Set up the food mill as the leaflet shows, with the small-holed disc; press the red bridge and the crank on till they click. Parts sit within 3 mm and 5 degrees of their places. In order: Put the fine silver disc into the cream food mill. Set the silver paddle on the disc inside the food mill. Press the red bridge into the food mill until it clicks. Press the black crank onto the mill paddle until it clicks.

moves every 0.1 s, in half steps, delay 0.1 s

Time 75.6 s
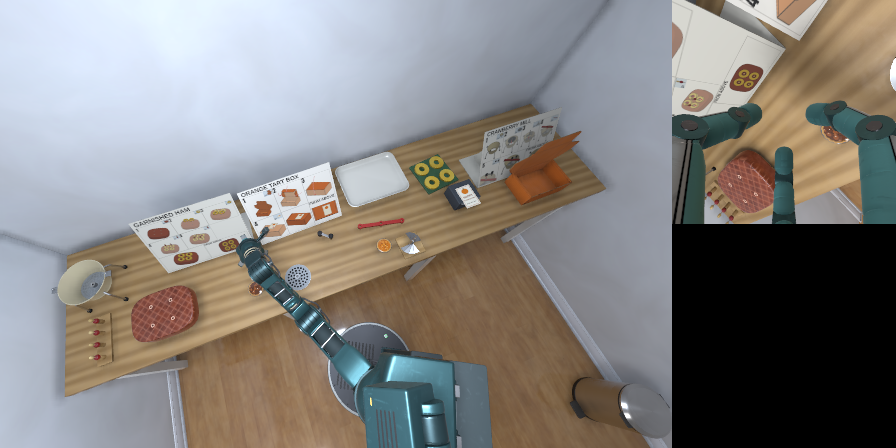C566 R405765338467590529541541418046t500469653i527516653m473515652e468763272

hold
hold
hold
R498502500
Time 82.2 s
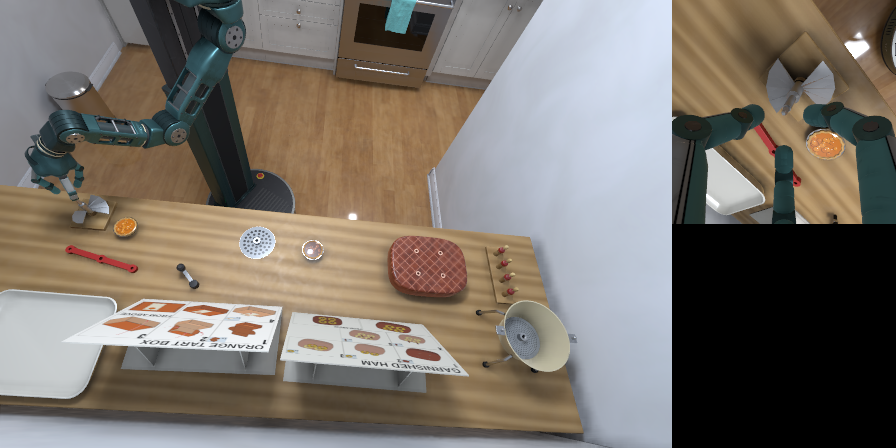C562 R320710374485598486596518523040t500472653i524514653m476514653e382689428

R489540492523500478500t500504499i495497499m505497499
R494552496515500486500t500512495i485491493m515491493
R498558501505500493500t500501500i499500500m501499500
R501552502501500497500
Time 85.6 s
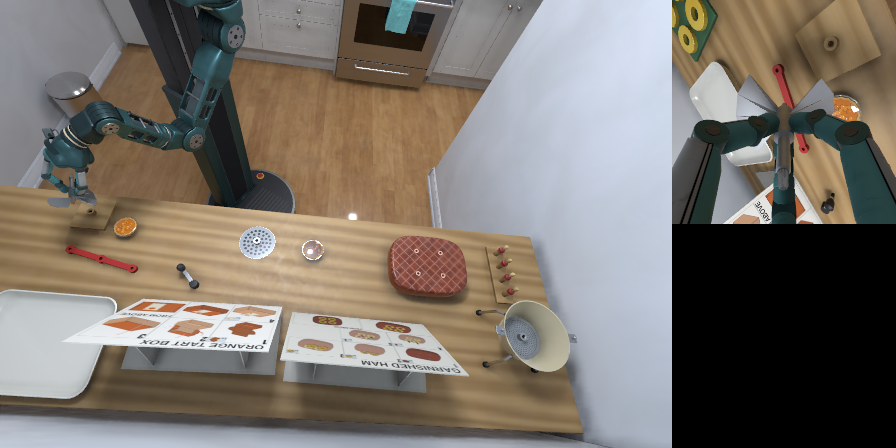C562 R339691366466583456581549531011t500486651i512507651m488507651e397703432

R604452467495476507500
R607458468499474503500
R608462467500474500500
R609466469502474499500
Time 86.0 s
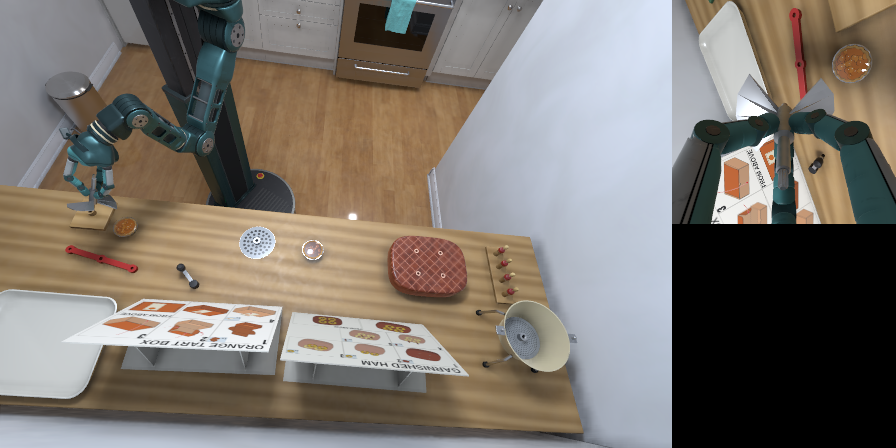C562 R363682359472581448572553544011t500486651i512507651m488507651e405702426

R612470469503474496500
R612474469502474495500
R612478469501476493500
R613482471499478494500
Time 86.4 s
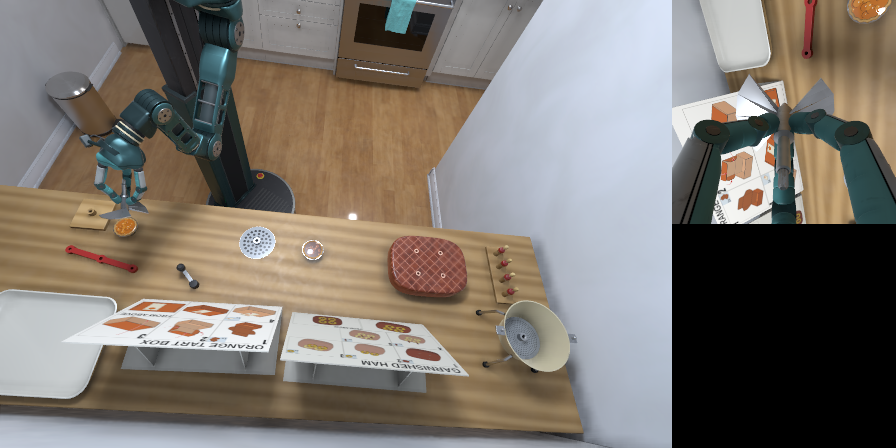C562 R388676351484582445564551558011t500486651i512507651m488507651e414698419

R611486472499480494500
R603488474498484496500
R580494481499490498500
R554496487500494500500
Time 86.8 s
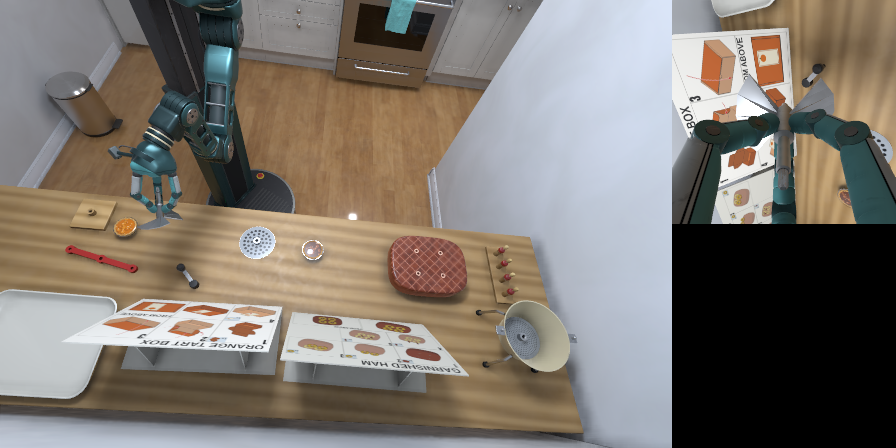C562 R410674346493582443558549565011t500486651i512507651m488507651e425696415

R526498494
hold
hold
R498498501
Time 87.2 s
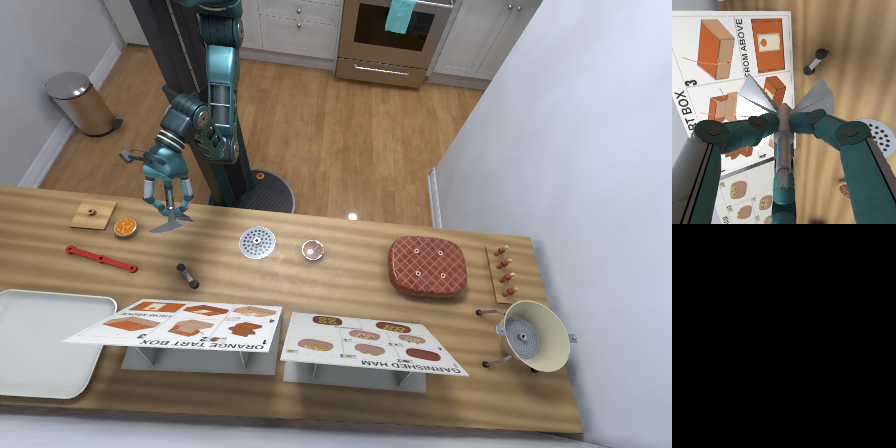C562 R413674345494582443557549565011t500486651i512507651m488507651e427696415

B501500501
B506500508
B515500520
R506500499 B526501535
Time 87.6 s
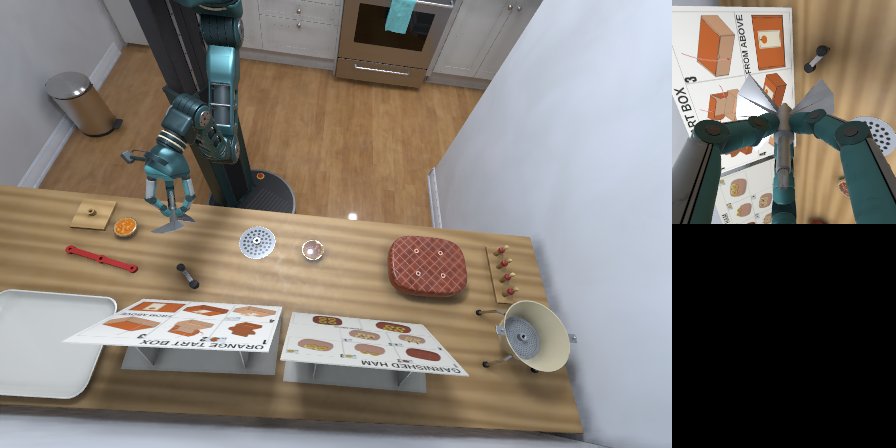C562 R418673344495582443556549567011t500486651i512507651m488507651e432696414

B536502549
B545502559
R511500500 B551503565
B554503570
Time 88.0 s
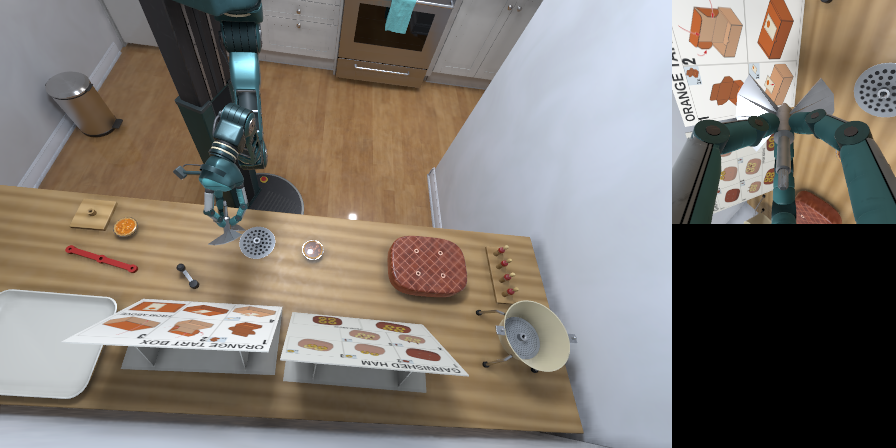C562 R461674339505582443543549575011t500486651i512507651m488507651e461696410

B554504572
B553504570
Rt500523486m530483476 B549503565
R498498502 B543503556
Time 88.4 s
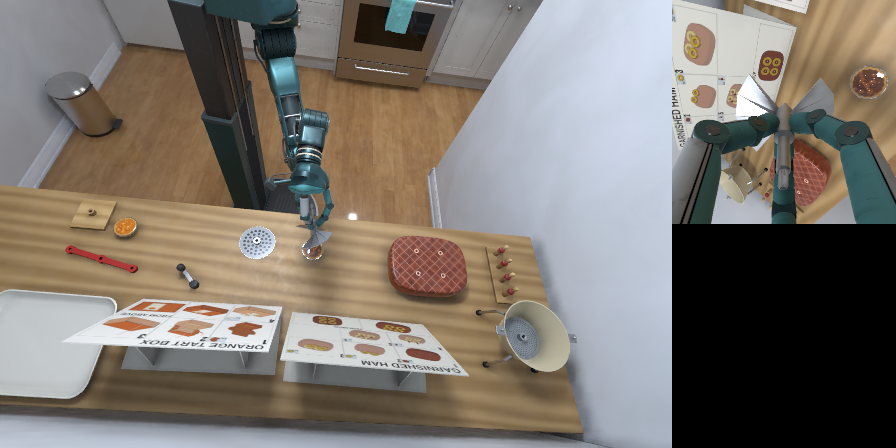C562 R514674344517582446526549583011t500486651i512507651m488507651e498696413

B536502547
B527501534
B516501519
R490498499 B506501507
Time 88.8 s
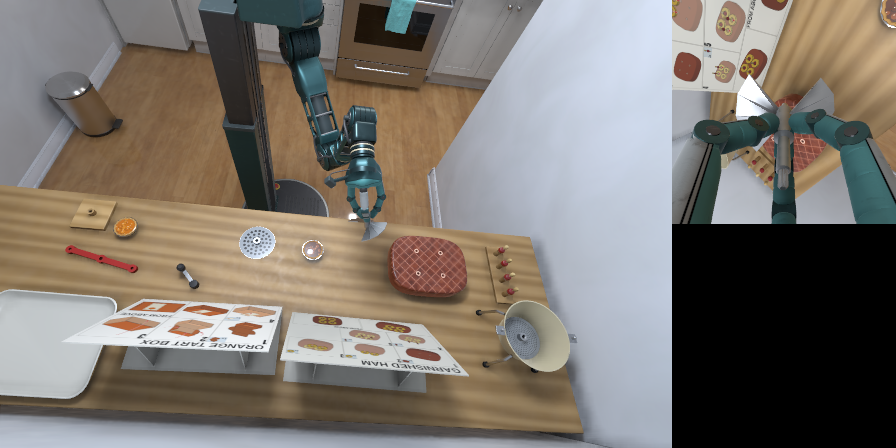C562 R541674351522582448517550585011t500486651i512507651m488507651e517696418

R488498497 B505501496
B512500488
B522500480
B531500472
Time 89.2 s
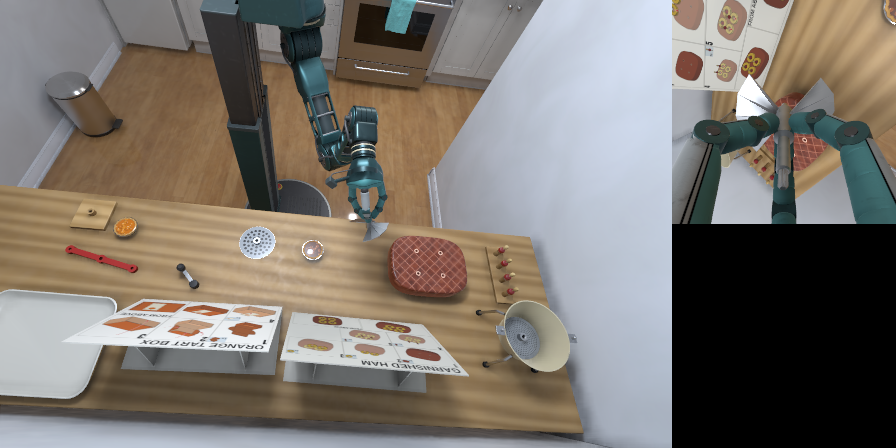C562 R539673348522582447520549585011t500486651i512507651m488507651e520696416

R512502500 B538499464
B545499456
B551498451
R496498498 B556497445
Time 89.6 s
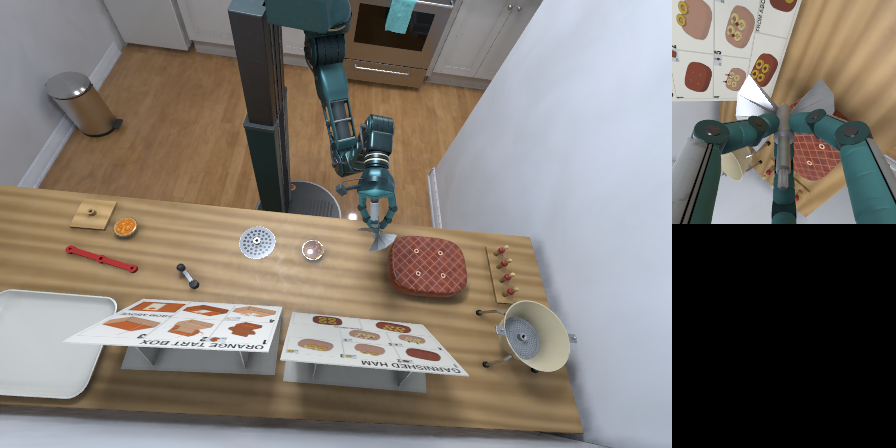C562 R545674339515582445529549582011t500486651i512507651m488507651e532696409

B561497441
B565496440
B568496437
B569495436
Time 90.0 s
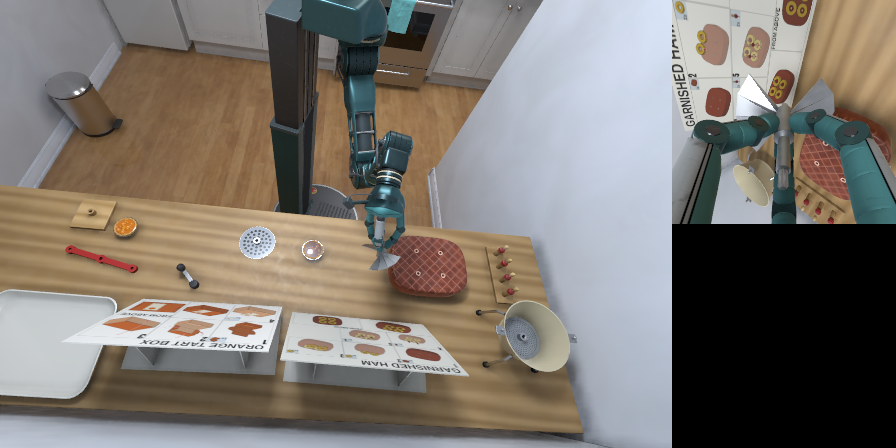C562 R547673325505582443543550575011t500486651i512507651m488507651e547696396

B570495436
B570495436
B569495439
B566495442
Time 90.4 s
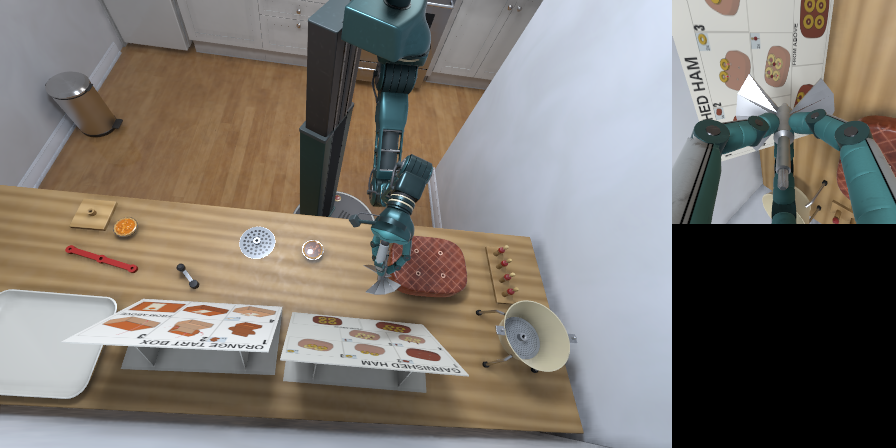C562 R547674309494582443557549565011t500486651i512507651m488507651e561696378

B563496446
B558496450
B553497454
B547497459
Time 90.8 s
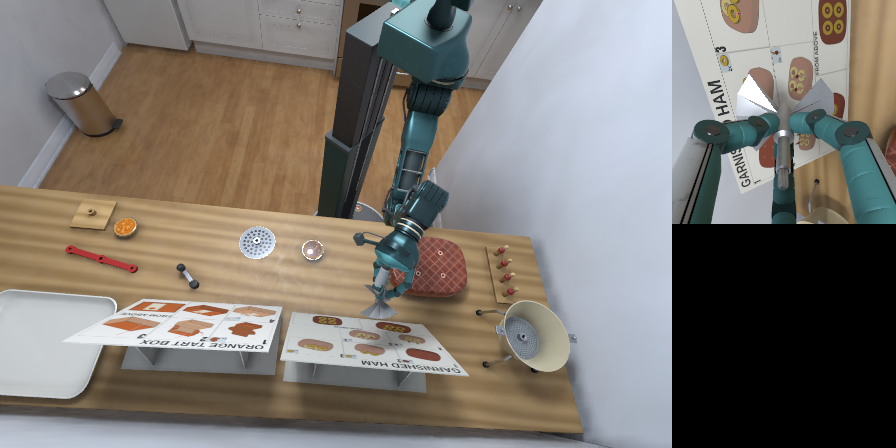C562 R545674295484582445567549555011t500486651i512507651m488507651e570696362

B541498465
B534498472
R500498503 B526498479
B517499486
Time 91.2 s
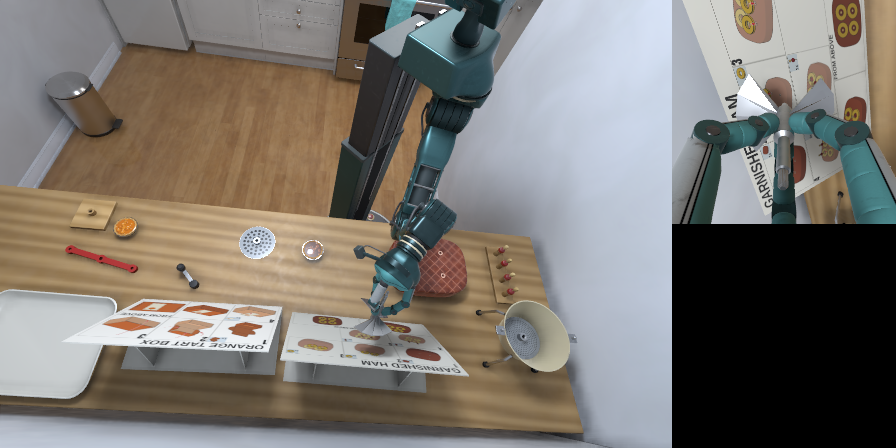C562 R543674287479582447572549549011t500486651i512507651m488507651e574696351

R500498503 B509499494
hold
hold
hold
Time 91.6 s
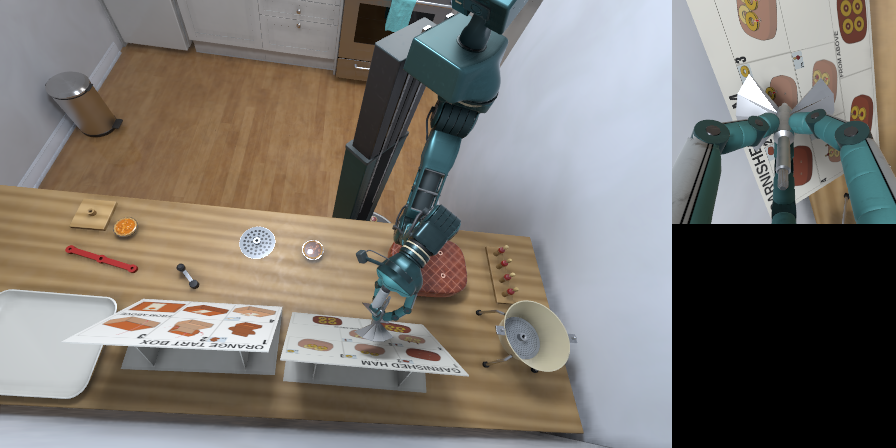C562 R543674286479582447572549548011t500486651i512507651m488507651e576696350

hold
hold
hold
hold
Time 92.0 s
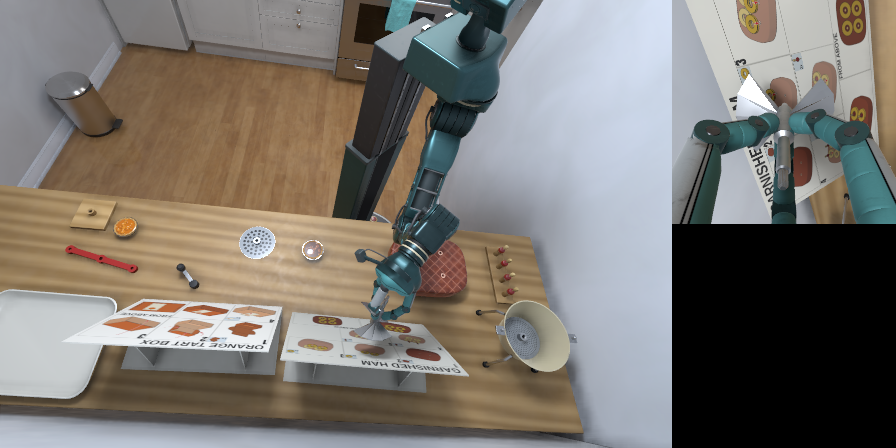C562 R543674286479582447573549548011t500486651i512507651m488507651e575696350

hold
E506500
E526500
E555500
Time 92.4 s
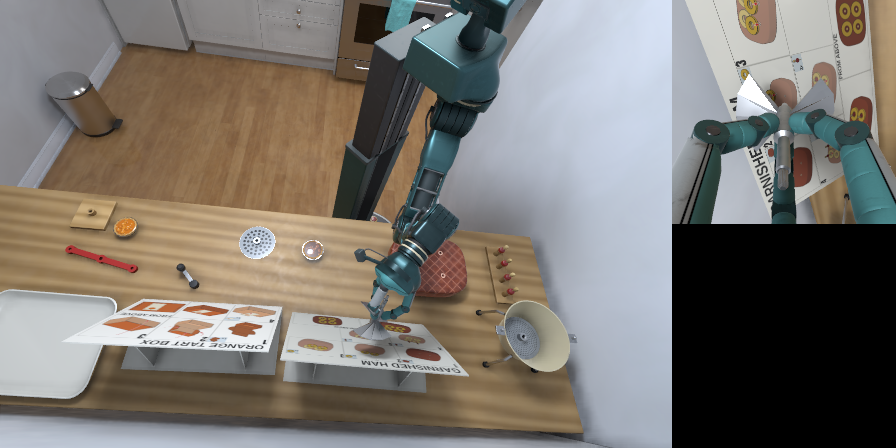C562 R543674286479582447573549548011t500486651i512507651m488507651e575696350

E587500
E616500
E638500
Rt500522487i470484477 E651500
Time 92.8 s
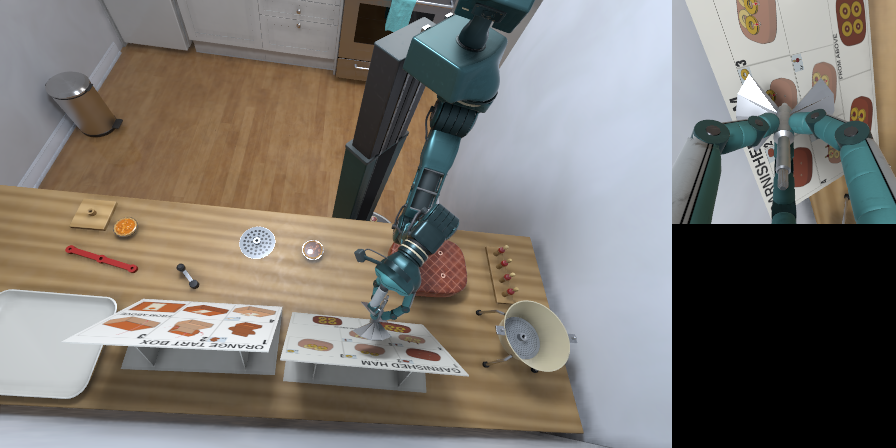C562 R543674286479582447573549548011t500486651i512507651m488507651e575696350

Ri470484477 E654500
Ri470484477 E648500
Ri470484477 E631500
Ri470484477 E606500
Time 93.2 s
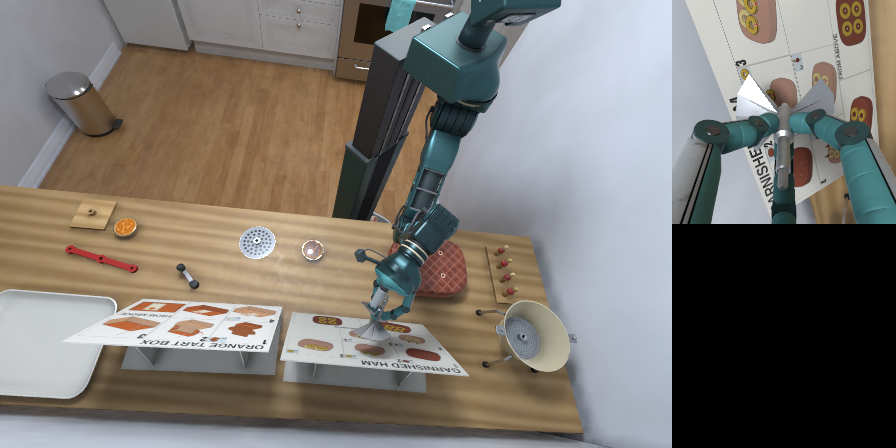C562 R543674286479582447573549548011t500486651i512507651m488507651e575696350

Ri470484477 E574500
Ri470484477
Ri470484477
Ri470484477
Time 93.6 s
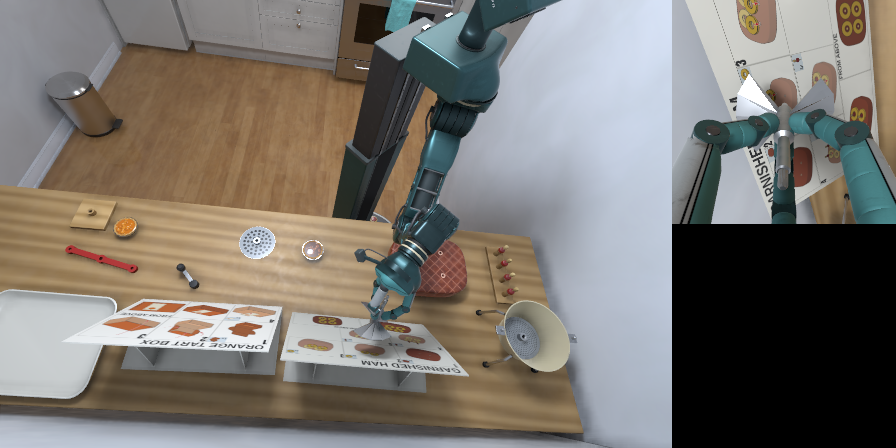C562 R543674286479582447573549548011t500486651i512507651m488507651e575696350

Ri470484477
Ri470484477
Ri470484477
Ri470484476
R510496500i470484476
R531488499500496500500i470484477
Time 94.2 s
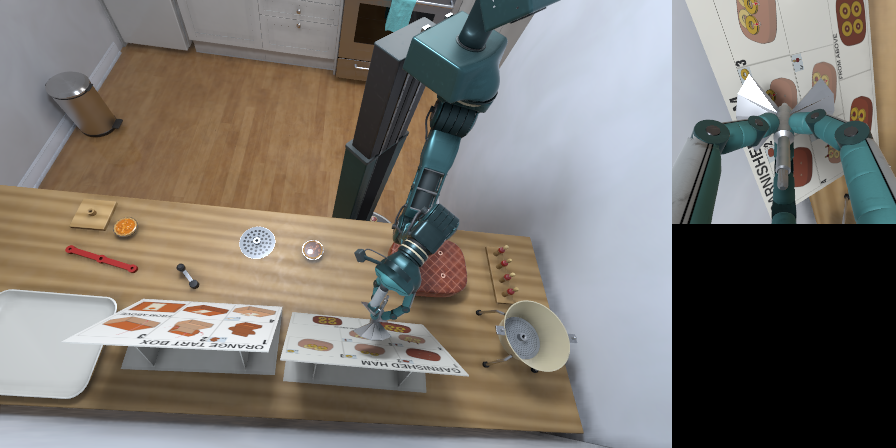C562 R543673286479582447573549548011t500486651i512507651m488507651e576696350

R562482498502492501500i470484477
R595486495500488500500i470484477
R619494493500482497500i470484477
R628500495501478496500i470484477
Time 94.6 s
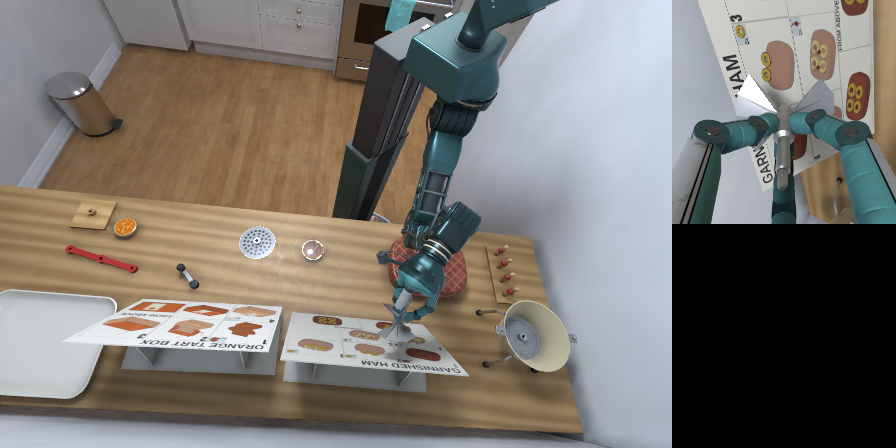C562 R562671285484582445568549554011t500486651i512507651m488507651e586695347

R628504495499474494500i470484477
R626506494496472495500i470484477
R625510495496472495500i470484477
R625512495497470498500i470484477
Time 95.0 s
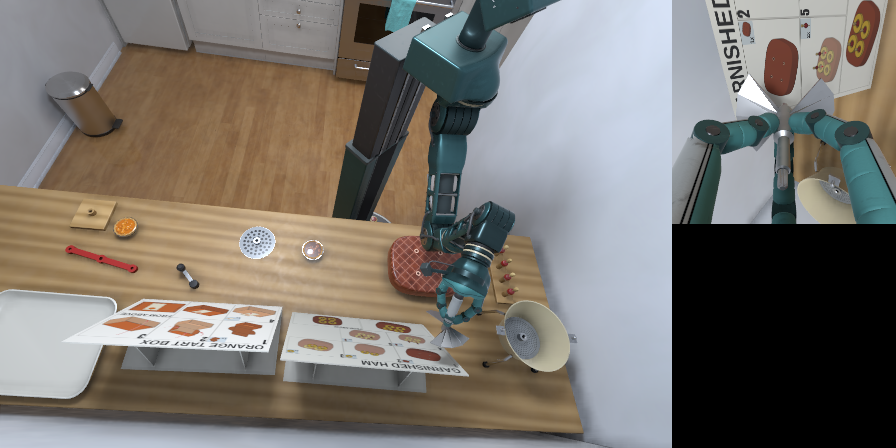C562 R591672283498582442558548566011t500486651i512507651m488507651e600697348

R626514494498470499500i470484476m531483475
R626518494500472500500i470484476m531483475
R626520494504472501500i470484477m531483476
R623522494509472502500i470484477m531483476
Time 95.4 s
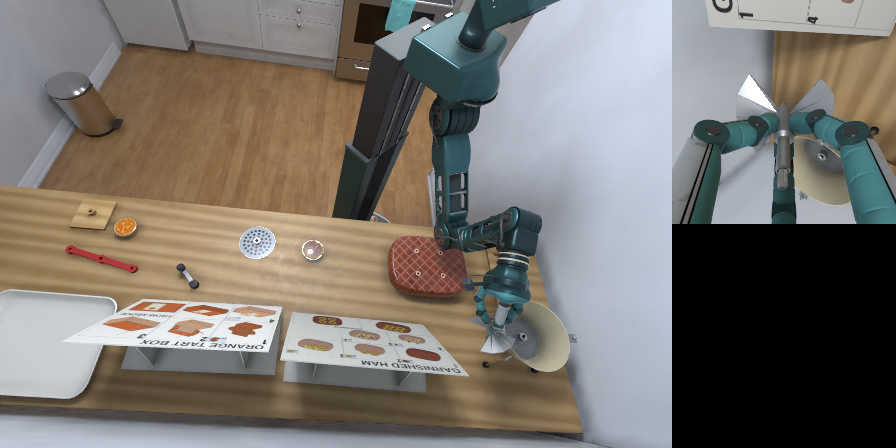C562 R619677282510582444542547578011t500486651i512507651m488507651e612698353

R620524494515474504500i470484477m531483475
R616528496522476507500i470484476m531483475
R611530497530478510500i470484476m531483475
R601534497536480512500i470484477m531483475
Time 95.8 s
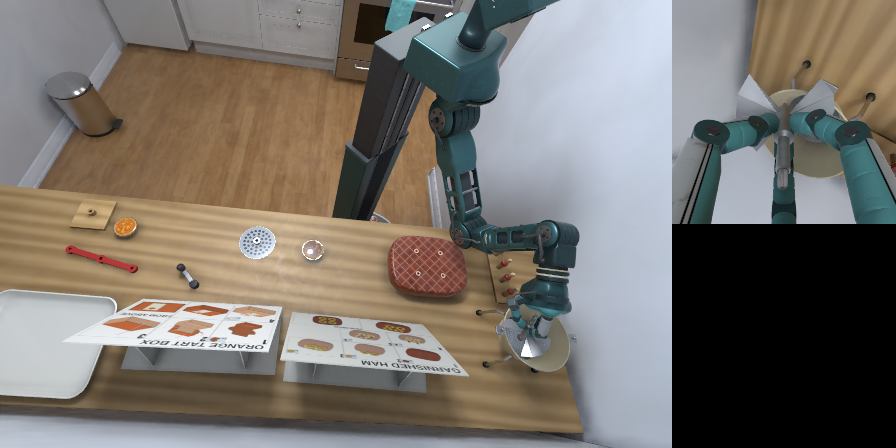C562 R645683281514591461524535591011t500486651i512507651m488507651e624692352

R588536497539484512500i470484477m531483475
R572540498540488513500i470484477m531483475
R554540499537490514500i470484476m531483475
R531536499529494512500i470484476m531483475
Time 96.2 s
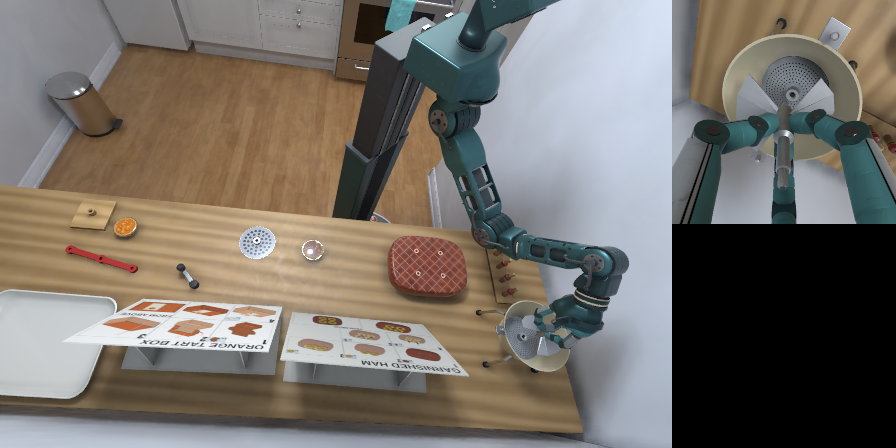C562 R661692281506599491512508599011t500486651i512507651m488507651e633679347

R513526500520496507500i470484477m531483475
R503512500i470484477m531483475
R498500499502500501500i470484477m531483475
Ri470484477m531483475
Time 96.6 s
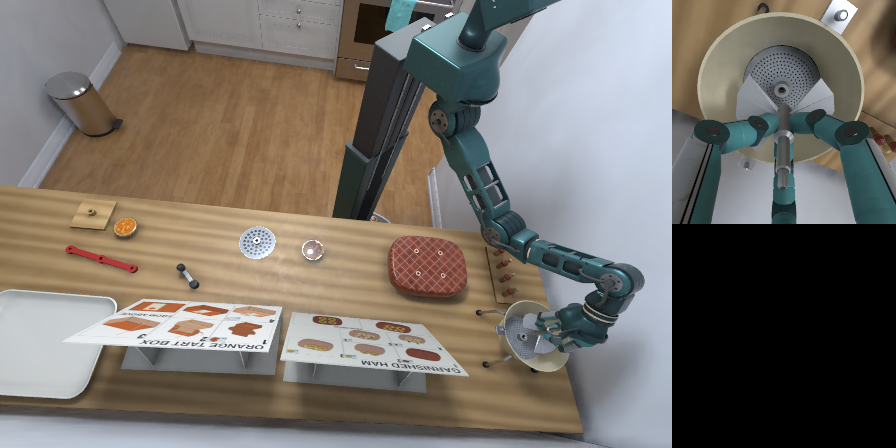C562 R663696282502600501510499599011t500486651i512507651m488507651e634675345

Ri470484477m531483475
R501508498498500499500i470484477m531483475
R504528498i470484477m531483475
R505544496497500500500i470484477m531483475
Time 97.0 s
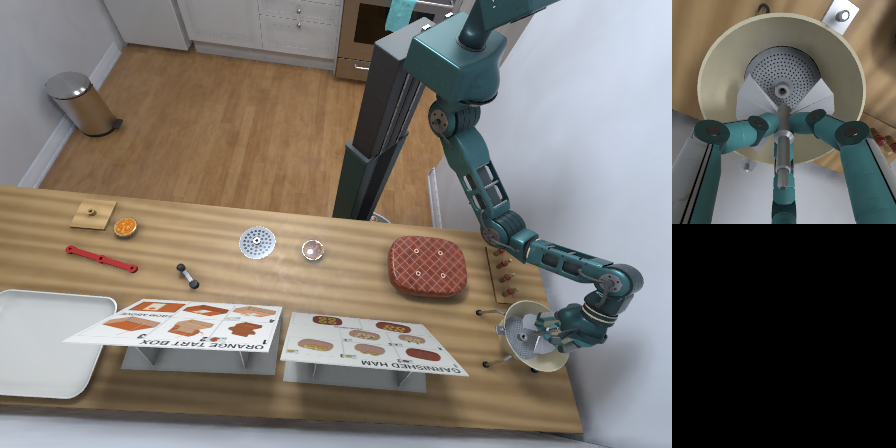C562 R663699281503600500510500599011t500486651i512507651m488507651e634676346

R504550498i470484477m531483475
R501550498i470484477m531483475
R500540500i470484477m531483475
R500530500i470484477m531483475
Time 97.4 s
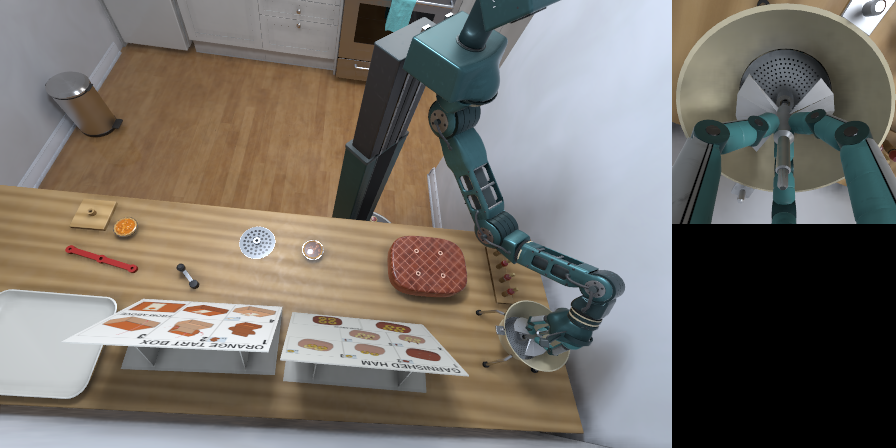C562 R664709281502600499510501600011t500486651i512507651m488507651e633682349

R500522500i470484477m531483475
R500516500i470484477m531483475
Ri470484477m531483475
Ri470484477m531483475
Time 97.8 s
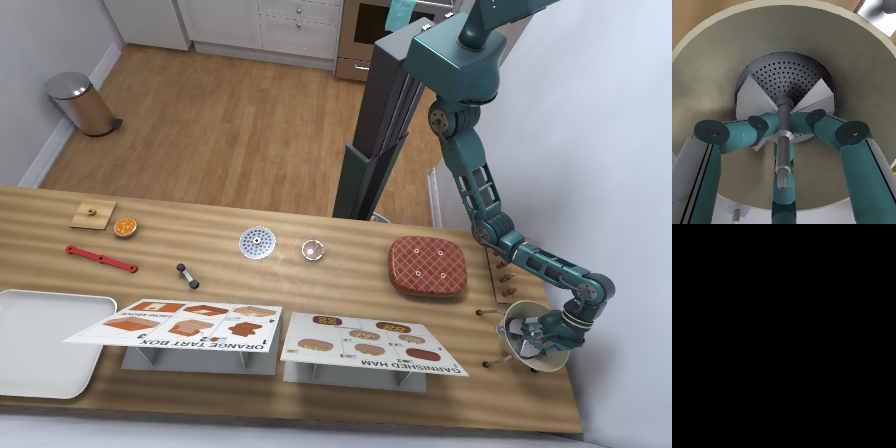C562 R664713281502600499510501600011t500486651i512507651m488507651e632683349

Ri470484477m531483475
Ri470484477m531483475
Ri470484477m531483475
Rt500519489i473486481m527485480
Rt500508496i488494493m512493493
Rt500499500i500500501m500500501
Rt500499500i501500500m499500500
R500502500t500499500i501501500m499501500
Rt500499499i501501499m499501499
Rt500498499i501501499m499501499
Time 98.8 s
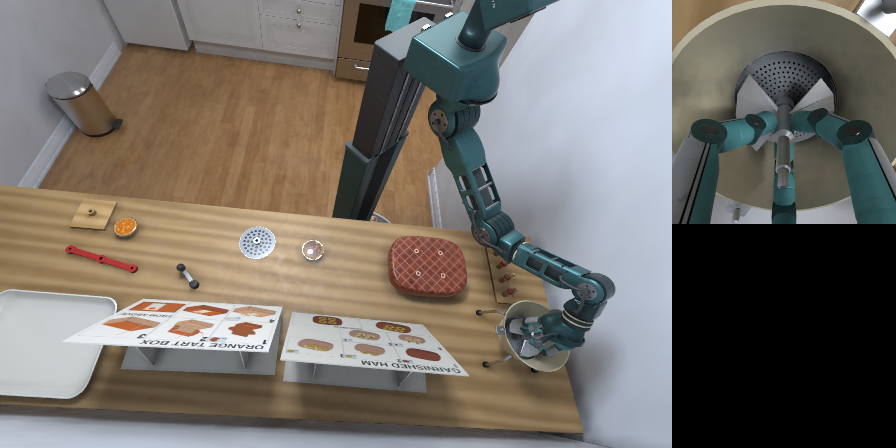C562 R664713281502600499510501600017t500483652i514508652m485508652e632683349

hold
R500498500i501501500m499501500
R500486500t500493501i507504501m493504501
R500470500t500487501i512507501m488507501
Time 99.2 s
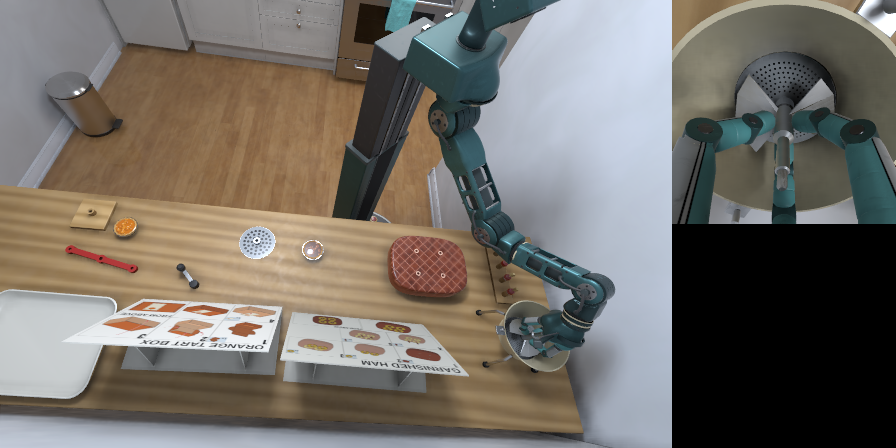C562 R664712281502600499510501600022t500480651i516509652m483510652e632683349

R499452502498500499500t500486501i513508501m487507501
R499438502492500497500
R494432501482500491500t500495500
R490436500469500484500
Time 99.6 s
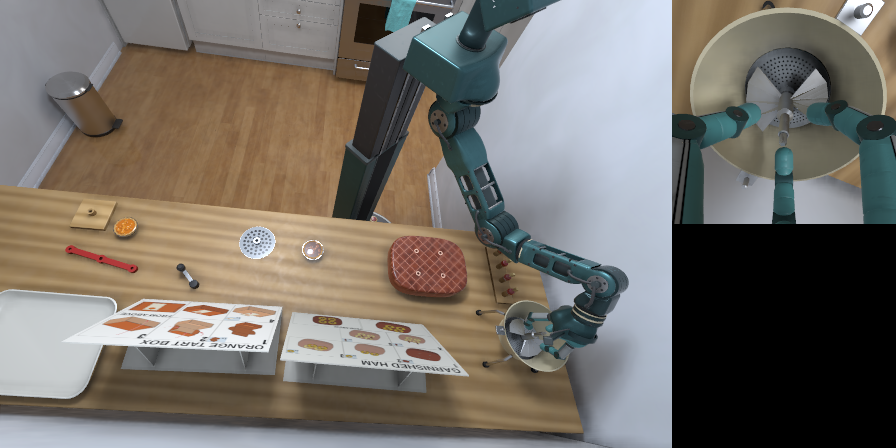C562 R664699281506599492510508599050t500467652i529517653m471517653e633681348

R478448496463502482500
R466458492463502482500
R463468489469500484500
R466476489479500489500
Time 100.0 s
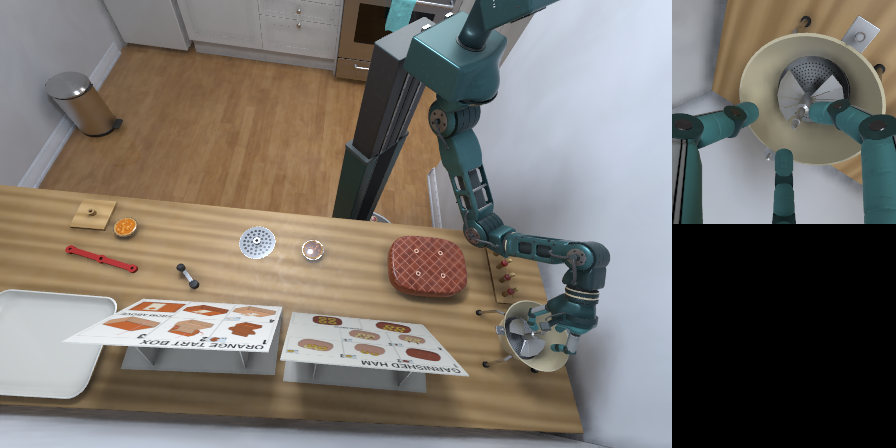C562 R658689278519592466513532594052t500466652i530517653m471517653e627691353

R477486490488500493500
hold
hold
hold
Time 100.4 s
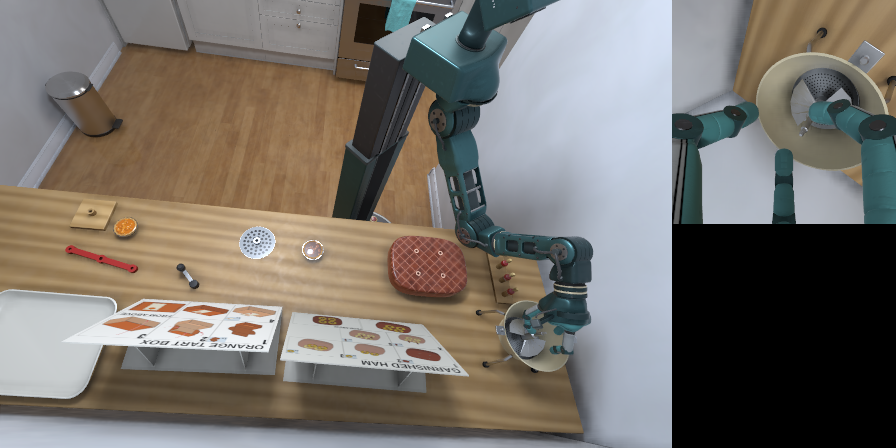C562 R655687277522589461515537592052t500466652i530517653m471517653e625693353

R500500500
hold
R498502499
hold
R500502500
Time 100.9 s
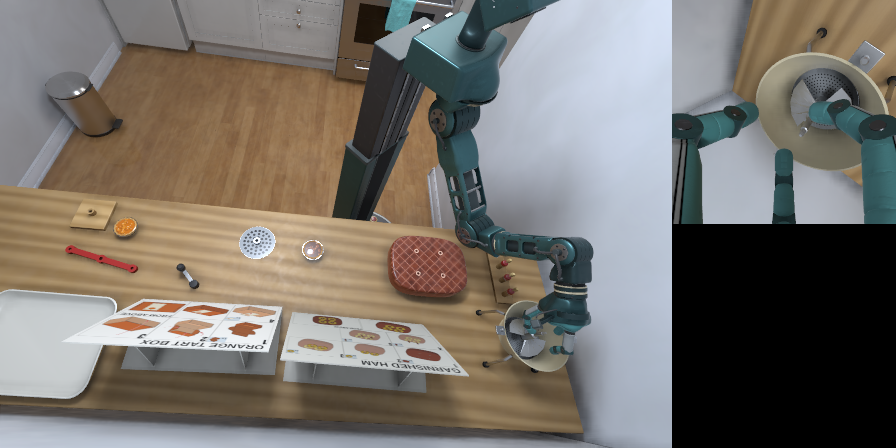C562 R655687277522590461514537592052t500466652i530517653m471517653e625693353

hold
hold
R500500500 B500500501
B496500505
B488500513
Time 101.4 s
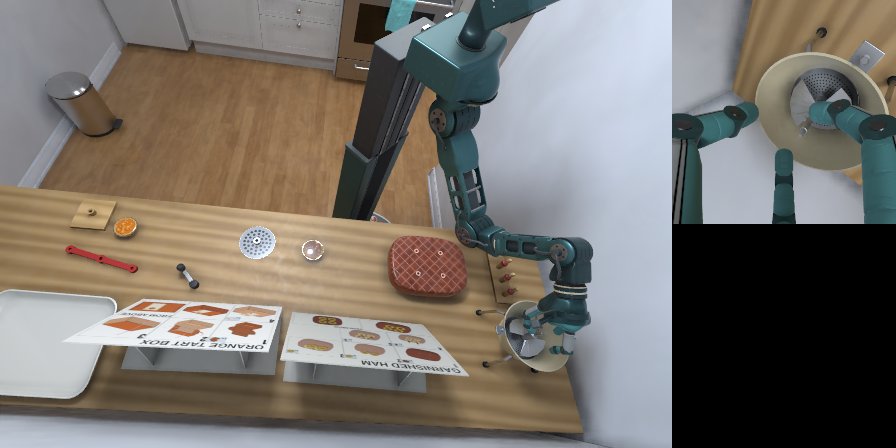C562 R656688278522590461514536592052t500466652i530517653m471517653e625693354

B479500520
B469500525
R496494507 B460500532
B452499542
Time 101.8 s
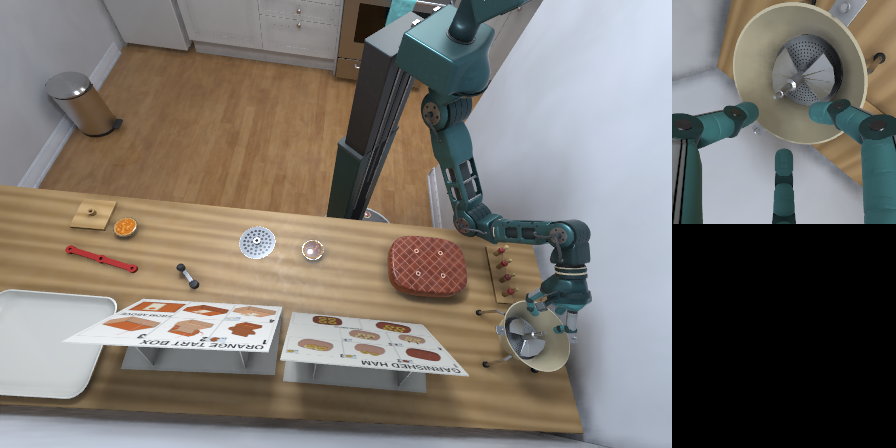C562 R662688296526590464504536593052t500466652i530517653m471517653e623693368

R497498503 B445499551
B440498558
B437498564
R500498503 B435497568
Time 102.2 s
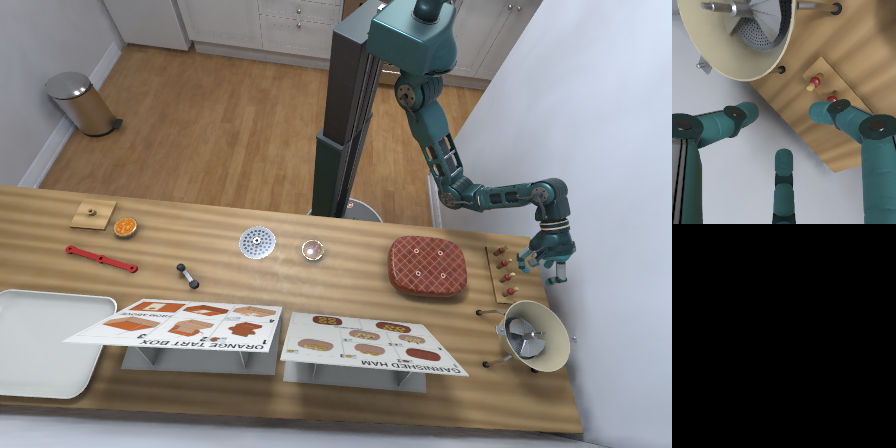C562 R665688330532590469486536592052t500466652i530517653m471517653e613693394

B433497571
B433497572
B435497570
B439497567
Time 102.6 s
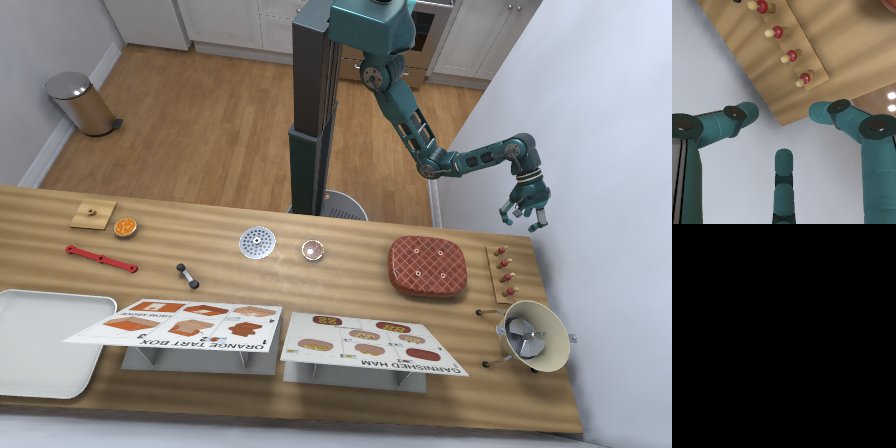C562 R661687370538590477467537587052t500466652i530517653m471517653e597693421

B444498562
B450498556
R503502495 B457498549
B465499540
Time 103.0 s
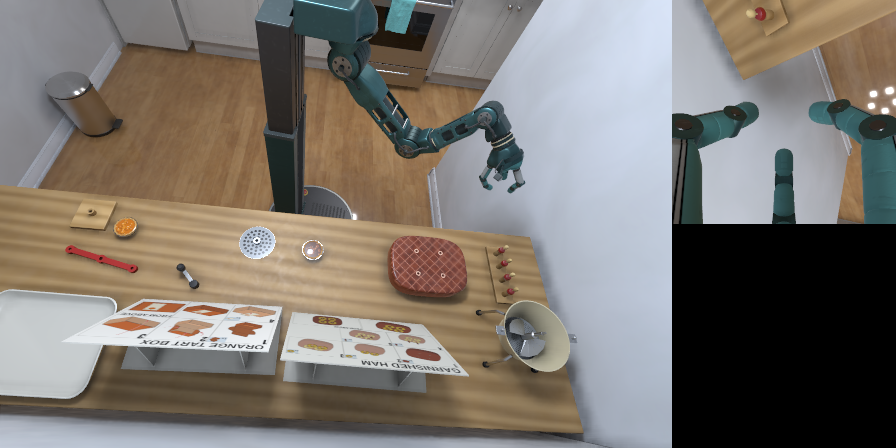C562 R652687400542589484452537580052t500466652i530517653m471517653e580693439

B474500528
R504504497 B483500519
R503504495
B496500504
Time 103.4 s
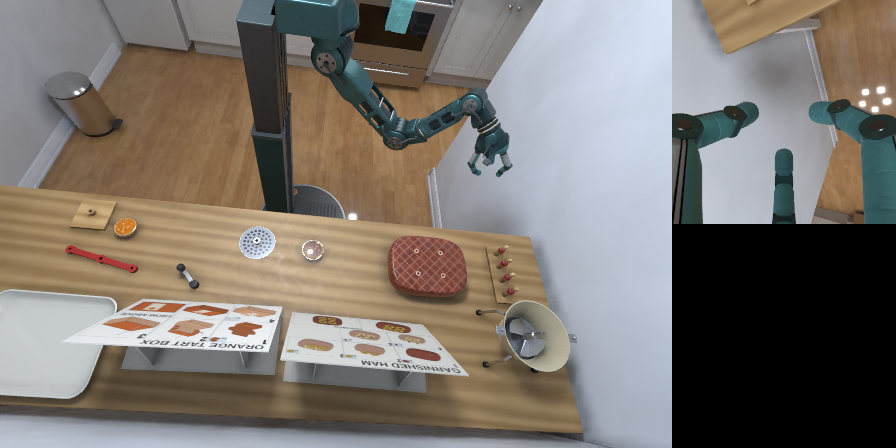C562 R646687409543589486448537577052t500466652i530517653m471517653e573693444

B492500502
B485500502
B478500501
B470500500
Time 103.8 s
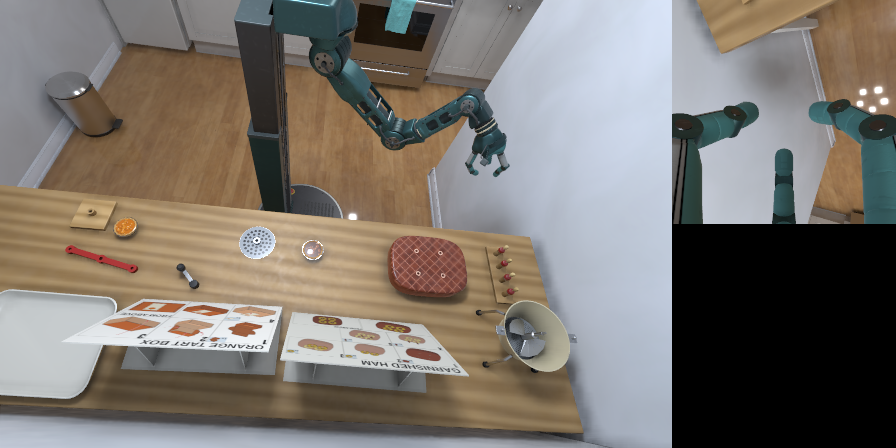C562 R642688410542590487447536577052t500466652i530517653m471517653e568693445

B464500499
B459500499
B454500499
B449500499
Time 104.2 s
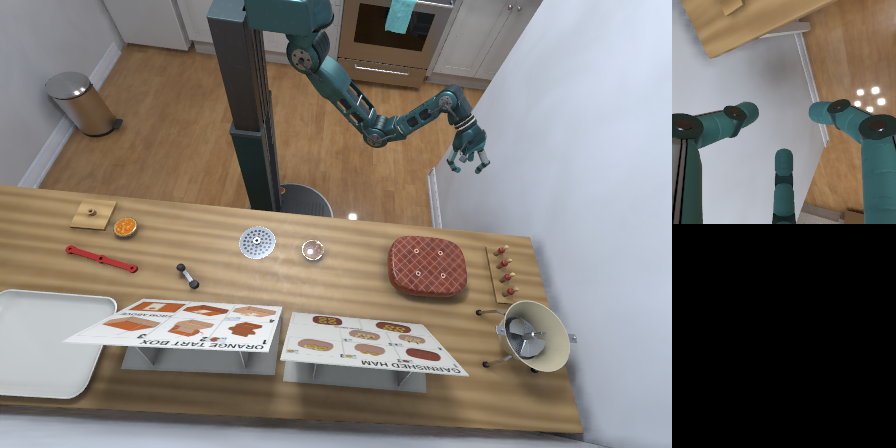C562 R624688411542590487447536577052t500466652i530517653m471517653e550693445

B444500499
B439500499
B436500499
B434500500
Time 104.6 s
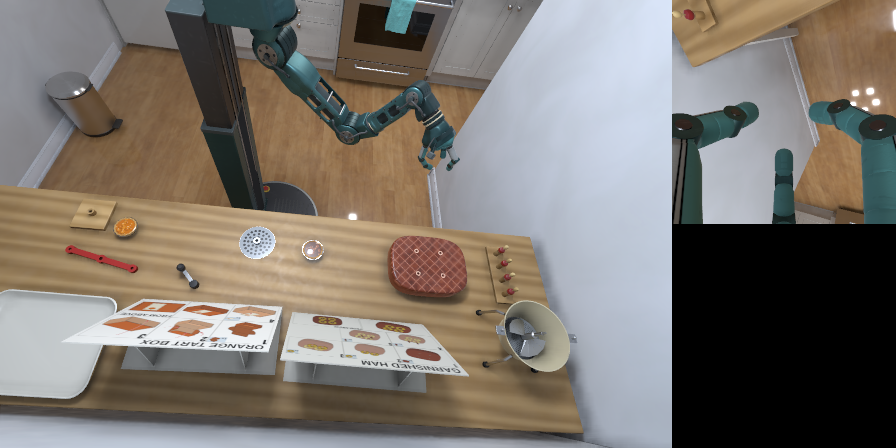C562 R598688412542590486447536577052t500466652i530517653m471517653e524693446

B431500500
B429500500
B429500500
B428500500
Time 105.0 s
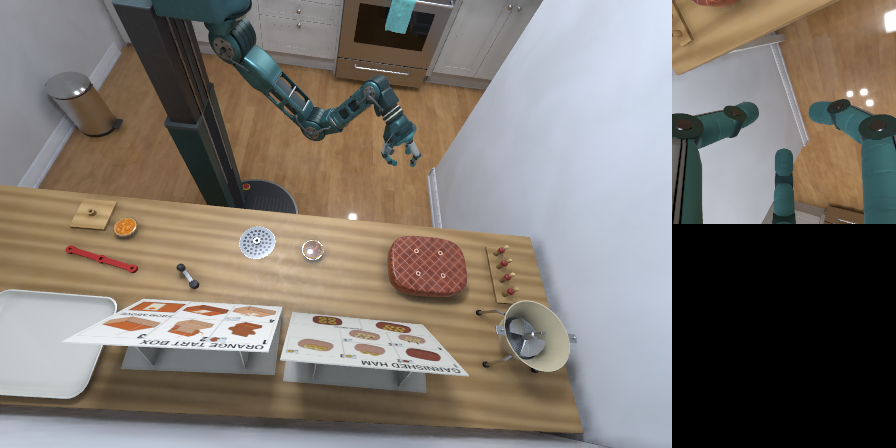C562 R567688413542590486447537577052t500466652i530517653m471517653e493693448

B428500500
B429500500
B431500500
B433500500
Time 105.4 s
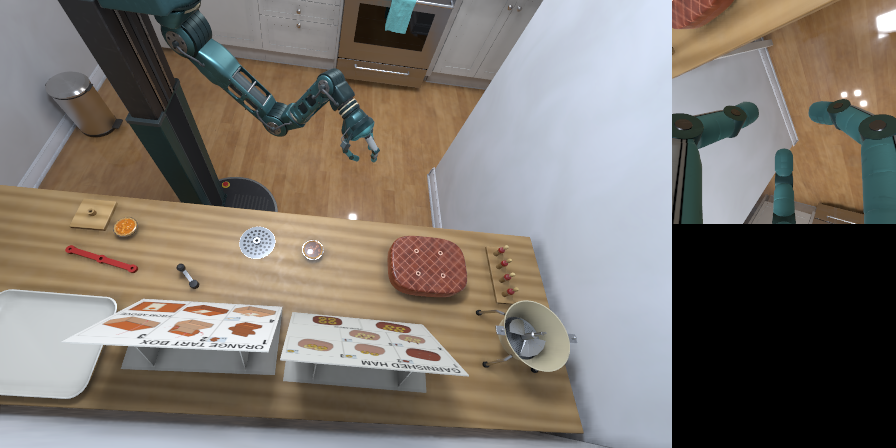C562 R535687415542590486447537577052t500466652i530517653m471517653e462693449

B436500500
B439500500
B443500500
B447500500
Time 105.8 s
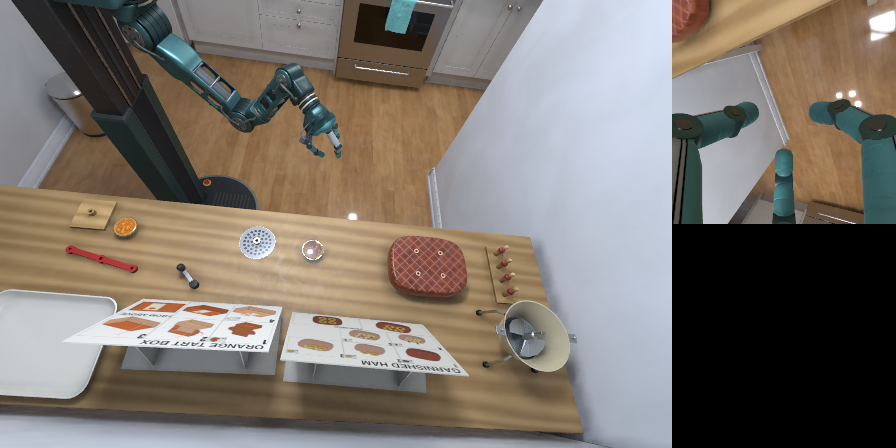C562 R508687416543589486447537577052t500466652i530517653m471517653e435693450

B452500500
B458500500
B464500500
B469500500
